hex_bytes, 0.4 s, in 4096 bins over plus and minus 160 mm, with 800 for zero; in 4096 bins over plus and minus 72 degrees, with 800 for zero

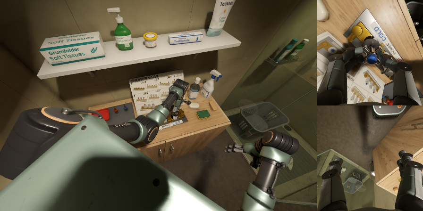R 434 648 136, 0 100 0, -85 0 53, 126, tips 0 -75 146, 12 74 147, -12 74 147. L 126 696 465, 0 100 0, -44 0 -90, 29, tips 0 23 144, 12 -23 146, -12 -23 146. Base. Head 32 54. Camera 1661, 0 81 58, 100 0 0

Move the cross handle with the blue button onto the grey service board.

8008008008008008000008008008008008008008008008006F790C6B2802800807E3B800800800800800800800800800800800800800800
